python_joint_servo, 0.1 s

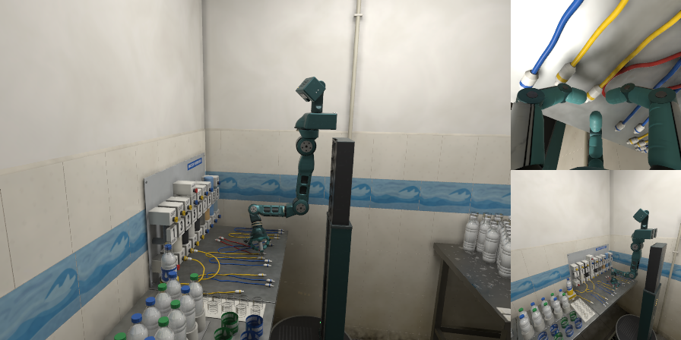R joints -2 -3 93 30 -103 85, 310 33 26, -13 -19 -97, 24 -96 15, 30, tips 0 -23 137, 21 12 137, -21 12 137. Torso joints 827. Base. Camera 156 1746 849, 11 -97 -20, -99 -11 1
arm.servo_j([-0.030, -0.058, 1.620, 0.517, -1.803, 1.492])
arm.gripper.move(0.030)
arm.move_thumb(0.000, -0.023, 0.137)
arm.move_index(0.021, 0.012, 0.137)
arm.move_middle(-0.021, 0.012, 0.137)
torso.move(0.827)
base.move(0.000, 0.000, 0.000)

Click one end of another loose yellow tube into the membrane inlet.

arm.servo_j([0.077, -0.019, 1.491, 0.599, -1.807, 1.380])
arm.move_middle(-0.020, 0.012, 0.137)
